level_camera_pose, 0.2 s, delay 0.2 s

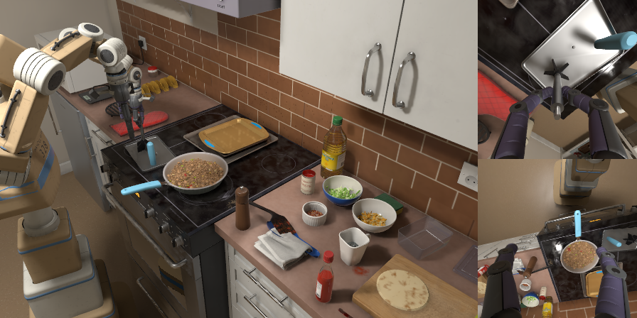R -370 622 1136, 0 100 0, -41 0 91, 126, tips 0 -74 146, 0 74 147. L -470 887 1637, 0 100 0, -10 0 -99, 10, tips 0 14 146, 0 -13 146. Base. Camera 1946, -2 56 83, 100 3 0
R408655534500600500459500591126t500500500i500500500 L383722659500600500490500401010t500500500i500500500 B500500500

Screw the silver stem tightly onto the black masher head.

R408656534 L383722659500600500465500406000t500488495i500518492
